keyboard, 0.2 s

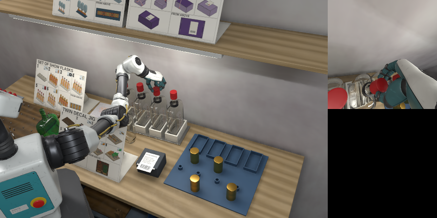R -123 1023 1373, 0 100 0, 93 0 38, 27, tips 12 26 124, 25 67 125, 6 68 125, -10 43 56, -22 42 51. Base. Camera 1328, -5 65 76, 100 8 0

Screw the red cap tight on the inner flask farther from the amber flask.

> x15 thumb 1 0 -1
